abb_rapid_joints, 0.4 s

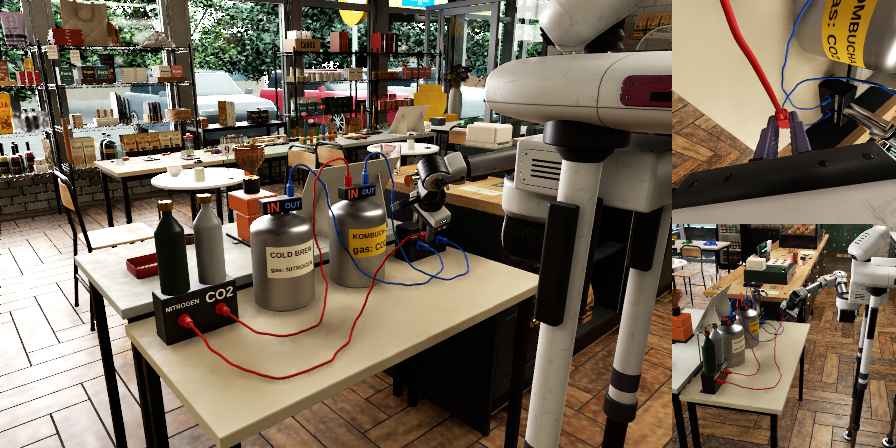R joints 84 107 -86 138 -109 86 -21, 637 -161 203, 40 -39 -83, 88 -10 47, 16. Torso joints 574. Base. Camera -198 815 614, 75 -60 -29, -63 -78 -1
MoveAbsJ [84.4,106.8,-85.8,138.4,-109.3,86.5,-21.1], vmax, fine, tool0;
g_MoveTo 15.6;
Set_torso [574.1];
Set_base [0.0,0.0,0.0];

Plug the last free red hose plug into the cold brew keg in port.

MoveAbsJ [68.5,108.4,-78.4,130.2,-103.5,89.8,-3.5], vmax, fine, tool0;
g_MoveTo 0.0;
Set_base [-0.1,0.0,0.0];
